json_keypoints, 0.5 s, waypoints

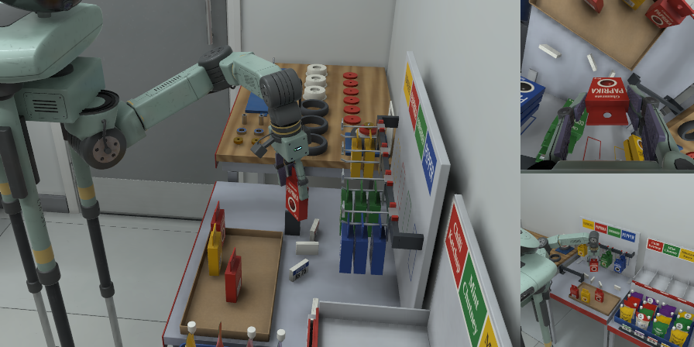R 711 -65 226, 14 9 -99, -54 84 0, 63. Base. Camera 767 -1146 918, -11 85 -52, 99 12 0
{"arm": {"points": [693.2, -75.7, 344.5, 732.8, -100.0, 226.3, 688.3, -30.1, 226.1]}, "base": [0.0, 0.0, 0.000]}

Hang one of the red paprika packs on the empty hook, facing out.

{"arm": {"points": [766.9, 34.2, 343.3, 787.5, -5.3, 225.1, 787.1, 73.7, 225.0]}, "base": [-0.2, -0.1, 0.000]}
